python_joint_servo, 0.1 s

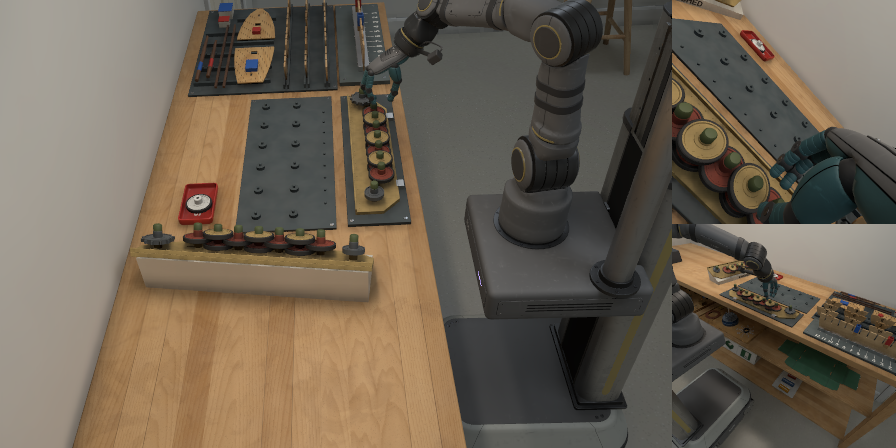R joints 82 -7 27 116 42 56 -75, 351 -231 911, 0 0 -100, 100 2 0, 23, tips 13 22 104, 21 58 106, 5 57 105. Torso joints 383. Base. Camera 427 983 1673, 2 -73 -68, -100 0 -4
arm.servo_j([1.426, -0.128, 0.468, 2.019, 0.726, 0.969, -1.311])
arm.gripper.move(0.023)
arm.move_thumb(0.013, 0.022, 0.104)
arm.move_index(0.021, 0.058, 0.106)
arm.move_middle(0.005, 0.057, 0.105)
torso.move(0.383)
base.move(0.000, 0.000, 0.000)

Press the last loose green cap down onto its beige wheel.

arm.servo_j([1.426, -0.136, 0.461, 1.961, 0.699, 1.023, -1.267])
arm.gripper.move(0.022)
arm.move_index(0.020, 0.058, 0.106)
